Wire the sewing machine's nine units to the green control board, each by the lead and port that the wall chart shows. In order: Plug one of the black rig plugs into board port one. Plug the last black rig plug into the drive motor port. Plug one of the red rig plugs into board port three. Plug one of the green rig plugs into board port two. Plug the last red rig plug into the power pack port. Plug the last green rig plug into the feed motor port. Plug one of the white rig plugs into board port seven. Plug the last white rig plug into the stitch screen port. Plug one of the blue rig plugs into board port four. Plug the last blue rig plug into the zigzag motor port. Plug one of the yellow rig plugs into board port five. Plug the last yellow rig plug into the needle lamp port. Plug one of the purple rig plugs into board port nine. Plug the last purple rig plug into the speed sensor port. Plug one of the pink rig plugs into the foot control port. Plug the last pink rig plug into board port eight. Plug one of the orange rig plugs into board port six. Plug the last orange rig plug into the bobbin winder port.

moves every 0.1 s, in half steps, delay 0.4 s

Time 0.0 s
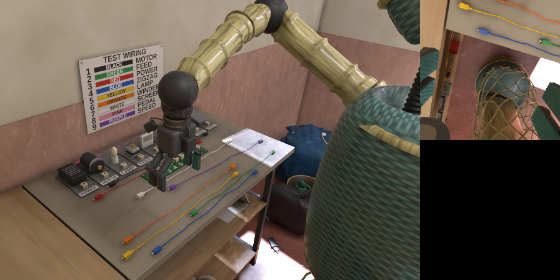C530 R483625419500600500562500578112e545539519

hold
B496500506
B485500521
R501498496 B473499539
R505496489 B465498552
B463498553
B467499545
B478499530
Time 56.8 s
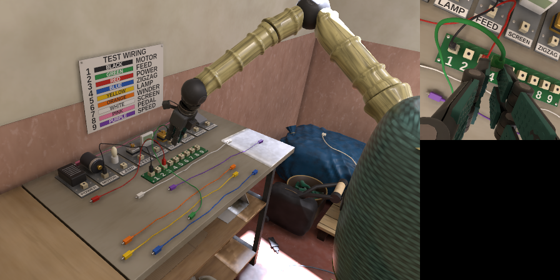C530 R471653516468590530557493582012e584538543

R504534501e491522505
R502516500e496510503
Re498504500
hold
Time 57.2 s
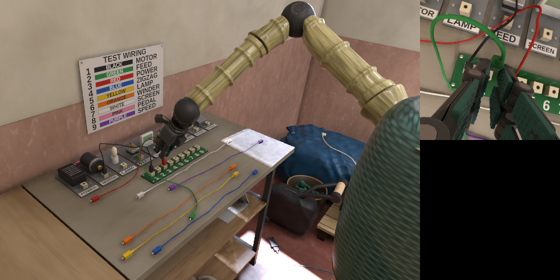C530 R463666512461587531562500578012e573545539

hold
hold
hold
R500512500
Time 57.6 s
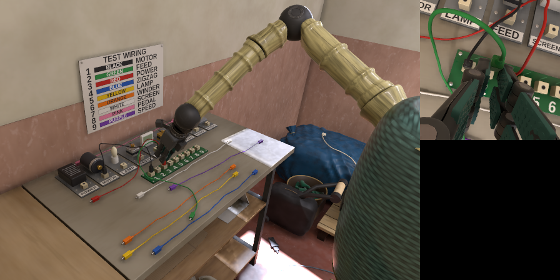C530 R464669512461587531562500578012e572548540

R498526500502502500500
R498536500
R500538500
R502534500
R502526500e493520505
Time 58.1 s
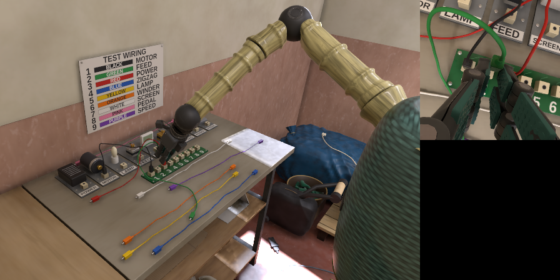C530 R464671513461587531562500578012e571549540

R500520500
R500516500
R500512498
R500510498
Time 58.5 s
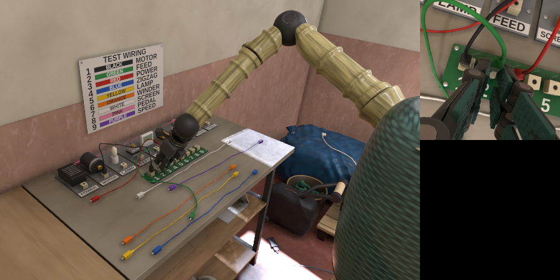C530 R463678513461586532563499578012e568553539

R500510500
R500512500
R500514500
R500516500
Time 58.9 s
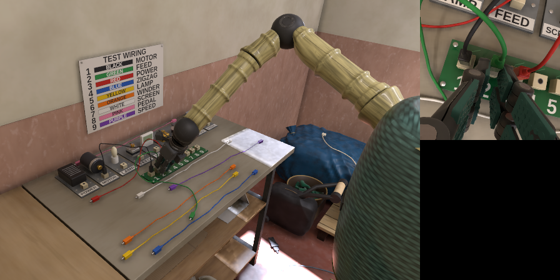C530 R463682513461586532563499578012e566555540

R500518500
R500520500
R500518502
hold
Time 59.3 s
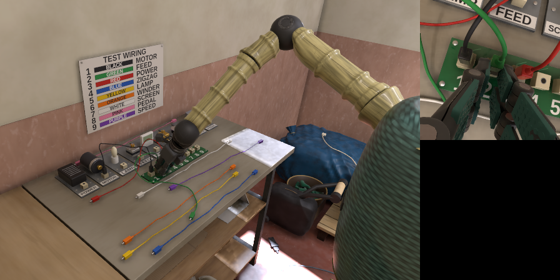C530 R463683513461586532563499578012e566556540

hold
R500506500500500498500
R498498500500500500500
R498496500
